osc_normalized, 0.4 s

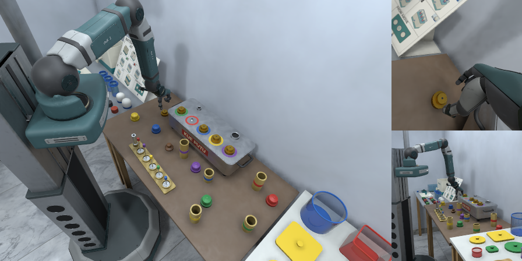R 378 421 81, 0 0 -100, 63 78 0, 40, tips 15 9 124, 15 85 126, 7 43 74. Camera 330 -589 900, 17 68 -72, 98 -18 6

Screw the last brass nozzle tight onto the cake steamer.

[-0.005, 0.003, -0.161, 0.000, 0.000, 0.000, 0.16, 0.000, 0.000, 0.000, 0.000, 0.000, 0.000, 0.000, 0.000, 0.000]
